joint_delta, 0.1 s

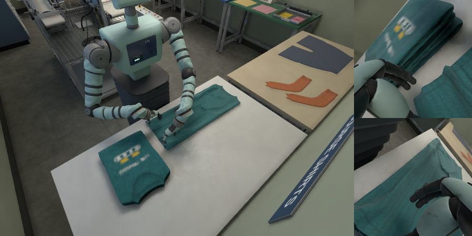R joints 11 32 -27 119 90 -98 -16, 309 -117 60, 0 0 -100, 0 100 0, 61, tips 13 2 105, 18 76 105, 3 76 105. L joints 55 2 -44 56 85 -75 -27, 472 -116 60, 0 0 -100, 0 100 0, 61, tips 13 -2 104, 18 -76 106, 3 -76 105. Torso joints 315. Base. Camera 917 -426 928, -48 39 -78, 63 78 0

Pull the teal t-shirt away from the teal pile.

R482476499477472509468501t500499500i500500500m500500500 L476498496499489522477500t500500500i500500500m500500500 B500500500
